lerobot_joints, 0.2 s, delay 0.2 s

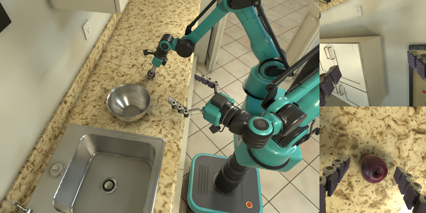R joints 8 40 147 0 69 0, 620 -266 1068, 35 -5 -94, -15 -99 0, 84. L joints 42 -28 115 86 77 96, 414 189 1467, 82 -56 -7, 56 83 -9, 116. Torso joints 365. Camera 398 673 1981, 11 -61 -79, -98 -18 0
{"right_j1.pos": 8.5, "right_j2.pos": 39.9, "right_j3.pos": 147.0, "right_j4.pos": -0.1, "right_j5.pos": 69.3, "right_j6.pos": 0.1, "right_grip.pos": 72, "left_j1.pos": 42.2, "left_j2.pos": -28.1, "left_j3.pos": 114.7, "left_j4.pos": 85.9, "left_j5.pos": 76.5, "left_j6.pos": 95.9, "left_grip.pos": 100, "t1.pos": 364.9}

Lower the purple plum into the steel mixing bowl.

{"right_j1.pos": 8.4, "right_j2.pos": 40.5, "right_j3.pos": 147.2, "right_j4.pos": -0.1, "right_j5.pos": 69.4, "right_j6.pos": 0.2, "right_grip.pos": 38, "left_j1.pos": 42.2, "left_j2.pos": -28.0, "left_j3.pos": 114.8, "left_j4.pos": 85.9, "left_j5.pos": 76.5, "left_j6.pos": 95.9, "left_grip.pos": 100, "t1.pos": 364.9}
